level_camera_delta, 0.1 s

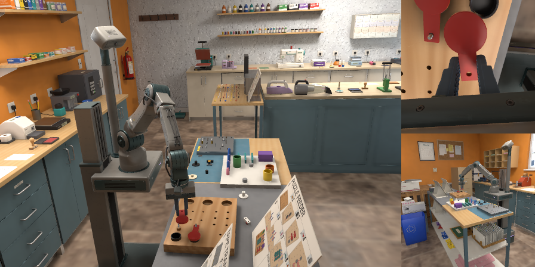R -103 707 1067, 0 100 0, -100 0 -8, 21. Base. Camera 814, -1 34 94, 100 4 0

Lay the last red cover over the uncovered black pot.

R488505480500518500490 B500500500
